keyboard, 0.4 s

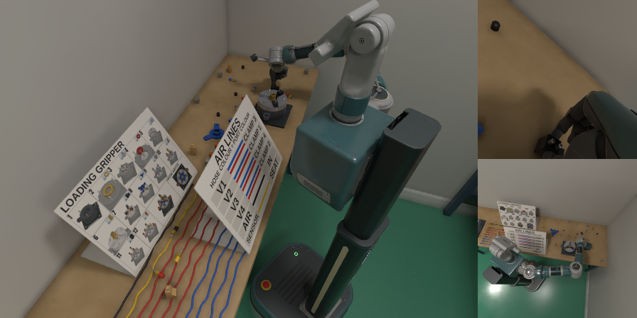R 168 851 1288, 0 100 0, 26 0 97, 8, tips 15 30 124, 15 62 126, 7 44 74, -10 40 66, -22 39 59. Base. Camera 884, 0 73 68, 100 0 0

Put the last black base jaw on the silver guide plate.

> r10 w1 x8 thumb 1 6 -1 index 1 -5 -1 middle 0 0 -5 ring 0 0 -4 little 1 1 -3
